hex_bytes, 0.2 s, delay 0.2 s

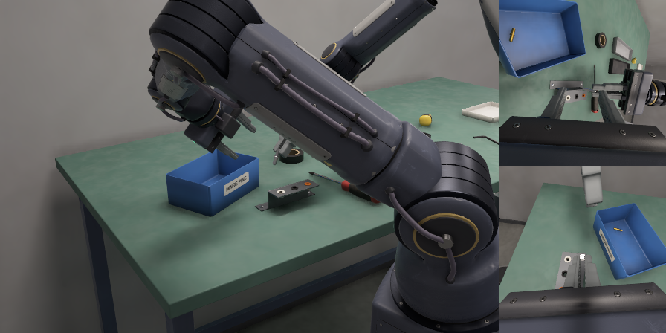R 55 391 1030, -58 70 -41, -66 -12 74, 7. L -29 351 981, 44 67 60, 59 -72 37, 52. Camera 510, -1 38 92, 100 3 0

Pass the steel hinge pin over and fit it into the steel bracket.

75F75B8467D46B4906FF67CD7326F79C98657F9861
